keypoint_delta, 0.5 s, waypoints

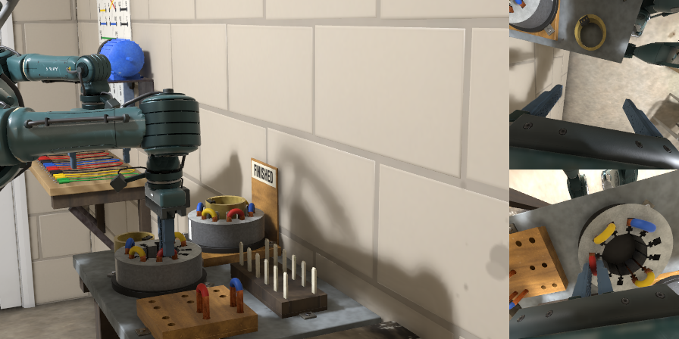R -174 432 1386, 0 100 0, -40 0 92, 11. L -357 320 1705, 1 100 1, -92 2 -40, 110. Base. Camera 1367, 0 20 98, 100 2 0

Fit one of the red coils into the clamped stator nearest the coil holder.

R500502501504500489496500507 L500500500 B500500500
